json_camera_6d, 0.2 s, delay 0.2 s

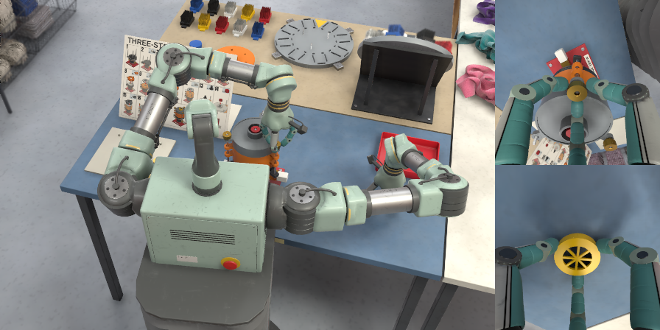R 437 114 1793, 0 68 74, 100 -5 5, 52, tips 0 -35 145, 29 18 145, -29 18 145. L 84 -62 1649, 0 68 74, -21 72 -66, 28, tips 0 22 145, 19 -11 146, -19 -11 146. Base. Camera 2211, 0 -68 -74
{"right": {"position": [0.437, 0.114, 1.793], "rotation": [-0.071, -0.736, 0.674, 0.997, -0.053, 0.047], "gripper": 0.052, "thumb": [0.000, -0.035, 0.145], "index": [0.029, 0.018, 0.145], "middle": [-0.029, 0.018, 0.145]}, "left": {"position": [0.084, -0.062, 1.649], "rotation": [0.977, 0.159, -0.143, -0.214, 0.720, -0.660], "gripper": 0.028, "thumb": [0.000, 0.022, 0.145], "index": [0.019, -0.011, 0.146], "middle": [-0.019, -0.011, 0.146]}, "base": [0.000, 0.000, 0.000]}

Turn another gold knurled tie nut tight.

{"right": {"position": [0.437, 0.114, 1.792], "rotation": [-0.071, -0.736, 0.674, 0.998, -0.053, 0.047], "gripper": 0.038, "thumb": [0.001, -0.017, 0.140], "index": [0.001, 0.004, 0.132], "middle": [-0.004, 0.006, 0.134]}, "left": {"position": [0.084, -0.062, 1.648], "rotation": [0.648, -0.560, 0.516, 0.761, 0.476, -0.440], "gripper": 0.034, "thumb": [0.000, 0.025, 0.146], "index": [0.022, -0.013, 0.146], "middle": [-0.022, -0.013, 0.147]}, "base": [0.000, 0.000, 0.000]}
